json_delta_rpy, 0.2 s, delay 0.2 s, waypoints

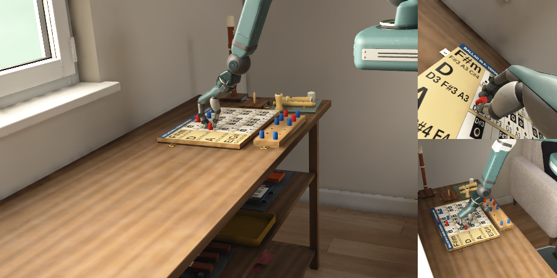R 669 -7 821, 0 0 -100, 100 -4 0, 8, tips 15 34 124, 24 58 125, 7 55 125. Base. Camera -202 1444 1318, 49 -81 -31, -86 -50 -7

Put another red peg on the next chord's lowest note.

{"arm": {"position": {"x": 0.2, "y": 0.0, "z": -0.4}, "rotation": {"roll": 0.2, "pitch": -0.4, "yaw": -0.4}, "grip": 0.00, "thumb": {"thumb_x": 0.0, "thumb_y": 1.0, "thumb_z": 0.0}, "index": {"index_x": 0.0, "index_y": -1.0, "index_z": 0.0}, "middle": {"middle_x": 0.0, "middle_y": -1.0, "middle_z": 0.0}}, "base": {"forward": -0.2, "left": 0.0, "turn_left": 0.0}}
